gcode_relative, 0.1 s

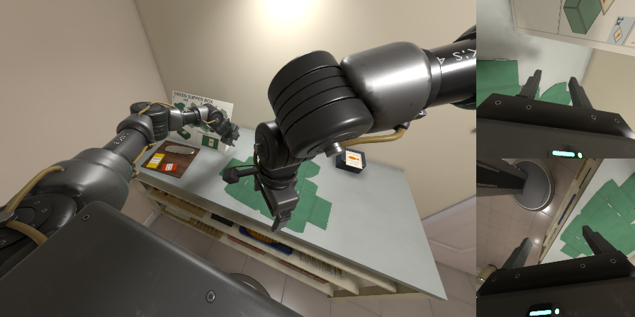R 314 43 1204, 0 0 -100, 75 66 0, 100. L 745 334 972, 55 -7 -83, 82 -11 56, 54. Base. Camera 122 33 1573, 61 28 -74, 42 -91 0

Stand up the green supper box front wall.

T1 G91 G1 X0.8 Y0.1 Z0.8 A0.0 B0.0 C-11.7 S100.0
T2 G91 G1 X-1.1 Y-2.2 Z-1.8 A0.0 B0.0 C0.0 S40.5
